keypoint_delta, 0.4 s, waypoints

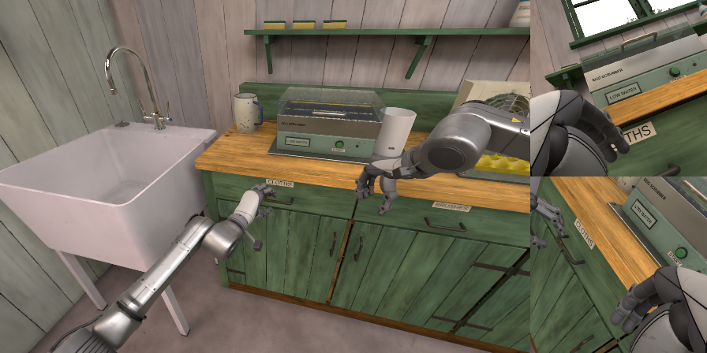R 270 362 442, 0 100 0, -28 0 96, 50, tips 13 18 134, 25 84 135, 6 84 135, -11 85 131. L 17 480 588, 51 54 67, -13 82 -56, 34, tips 15 -26 134, 25 -76 136, 6 -76 135, -11 -76 131. Camera 1254, 0 54 84, 100 0 0

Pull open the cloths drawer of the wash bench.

R500500499502500496499500505t500500500i500500500m500500500r500500500 L502502502500496503499503498t500499500i500502500m500501500
